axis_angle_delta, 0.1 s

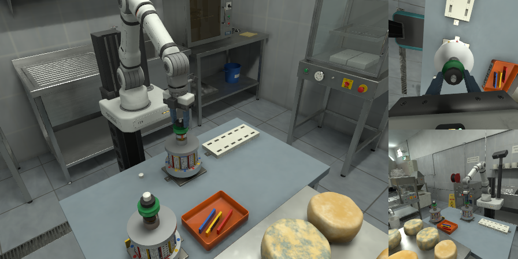R 548 -62 243, -1 0 -100, 97 26 -1, 46. Base. Camera 1273 -574 777, -66 52 -54, 64 77 -4

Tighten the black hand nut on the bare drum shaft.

position: 0.0 0.0 0.0; rotation: 0.00 0.00 1.00 4.5; gripper: 0.6
base: 0.0 0.0 0.0
